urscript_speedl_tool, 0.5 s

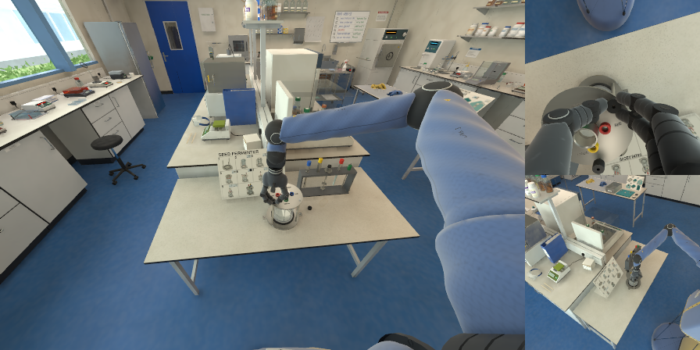R 53 645 572, 0 100 0, -97 0 23, 12, tips 0 -19 176, 15 15 177, -15 16 177. Base. Camera 1646, 0 65 76, 100 0 0

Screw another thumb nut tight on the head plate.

speedl(in_tool([0.005, 0.003, -0.001, 0.01, 0.01, 1.82]), a=5)
rq_move(255)
set_thumb([0.000, 0.003, -0.002])
set_index([0.000, 0.000, 0.000])
set_middle([0.000, -0.001, 0.000])
set_base([0.000, 0.000, 0.000])
